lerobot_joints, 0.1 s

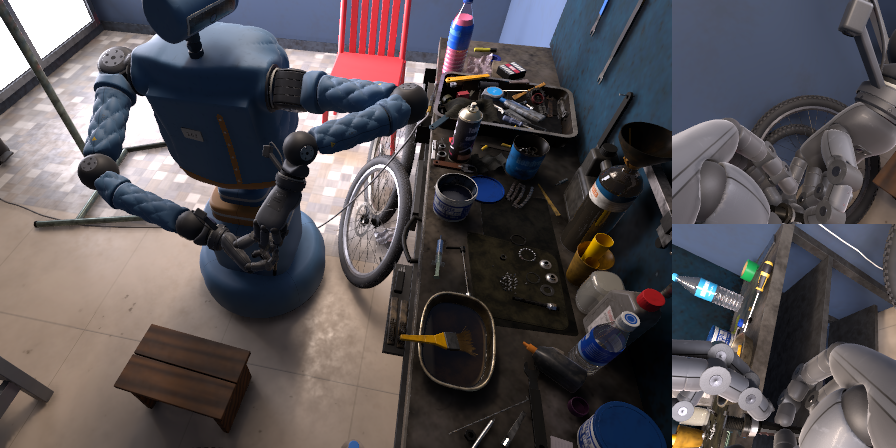R joints 83 -5 -92 71 -84 8 -92, 504 311 85, -42 90 4, 81 40 -44, 0, tips 18 36 108, 24 52 109, 6 45 63, -14 43 56. L joints 145 75 -123 127 83 -59 34, 503 304 127, -1 0 -100, -94 34 1, 23, tips 17 -27 123, 25 -67 125, 6 -66 124, -13 -41 65. Torso joints 213. Camera 1057 563 876, -63 -13 -76, -20 98 0
{"right_j1.pos": 83.4, "right_j2.pos": -5.2, "right_j3.pos": -91.5, "right_j4.pos": 71.4, "right_j5.pos": -84.3, "right_j6.pos": 8.5, "right_j7.pos": -92.1, "right_grip.pos": 0, "right_thumb_x.pos": 17.9, "right_thumb_y.pos": 36.0, "right_thumb_z.pos": 107.7, "right_index_x.pos": 24.4, "right_index_y.pos": 52.3, "right_index_z.pos": 108.6, "right_middle_x.pos": 5.6, "right_middle_y.pos": 45.0, "right_middle_z.pos": 63.4, "right_ring_x.pos": -13.6, "right_ring_y.pos": 43.0, "right_ring_z.pos": 56.4, "left_j1.pos": 145.1, "left_j2.pos": 75.4, "left_j3.pos": -123.5, "left_j4.pos": 126.8, "left_j5.pos": 83.2, "left_j6.pos": -59.0, "left_j7.pos": 33.9, "left_grip.pos": 24, "left_thumb_x.pos": 16.8, "left_thumb_y.pos": -27.3, "left_thumb_z.pos": 123.3, "left_index_x.pos": 25.4, "left_index_y.pos": -67.3, "left_index_z.pos": 124.8, "left_middle_x.pos": 5.6, "left_middle_y.pos": -66.1, "left_middle_z.pos": 124.3, "left_ring_x.pos": -13.2, "left_ring_y.pos": -40.7, "left_ring_z.pos": 64.8, "t1.pos": 213.2}

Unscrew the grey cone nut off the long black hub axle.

{"right_j1.pos": 83.4, "right_j2.pos": -5.2, "right_j3.pos": -91.5, "right_j4.pos": 71.4, "right_j5.pos": -84.3, "right_j6.pos": 8.5, "right_j7.pos": -92.1, "right_grip.pos": 0, "right_thumb_x.pos": 23.6, "right_thumb_y.pos": 51.4, "right_thumb_z.pos": 101.5, "right_index_x.pos": 23.4, "right_index_y.pos": 32.5, "right_index_z.pos": 89.6, "right_middle_x.pos": 5.6, "right_middle_y.pos": 45.0, "right_middle_z.pos": 63.4, "right_ring_x.pos": -13.5, "right_ring_y.pos": 43.1, "right_ring_z.pos": 56.4, "left_j1.pos": 141.7, "left_j2.pos": 76.4, "left_j3.pos": -120.8, "left_j4.pos": 120.6, "left_j5.pos": 98.6, "left_j6.pos": -55.2, "left_j7.pos": 3.8, "left_grip.pos": 25, "left_thumb_x.pos": 16.9, "left_thumb_y.pos": -27.2, "left_thumb_z.pos": 123.3, "left_index_x.pos": 24.9, "left_index_y.pos": -66.8, "left_index_z.pos": 124.8, "left_middle_x.pos": 5.6, "left_middle_y.pos": -66.5, "left_middle_z.pos": 124.3, "left_ring_x.pos": -13.2, "left_ring_y.pos": -40.7, "left_ring_z.pos": 66.0, "t1.pos": 213.3}
